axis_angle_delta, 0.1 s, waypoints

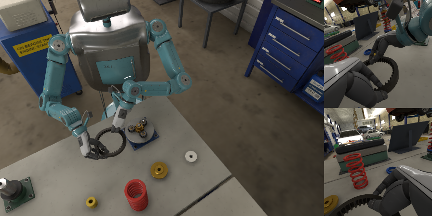R 622 -115 121, 27 72 -64, 94 -35 0, 3, tips 15 33 124, 16 56 125, 7 45 63. L 499 -67 123, -11 -41 -91, -96 27 -1, 2, tips 16 -34 124, 16 -57 125, 7 -45 63. Base. Camera 1084 30 1011, -58 14 -80, 24 97 0

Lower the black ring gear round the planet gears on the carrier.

right position: -2.0 3.9 0.9; rotation: 0.17 0.02 0.99 0.6; gripper: 0.0; thumb: 0.4 3.4 -1.6; index: 0.7 -3.3 -2.0; middle: 0.0 -0.1 0.1
left position: -2.1 3.5 0.8; rotation: 0.19 0.74 0.64 0.4; gripper: 0.0; thumb: 0.4 -3.5 -1.8; index: 0.7 3.2 -1.8; middle: 0.0 0.0 0.0
base: 0.0 0.0 0.0
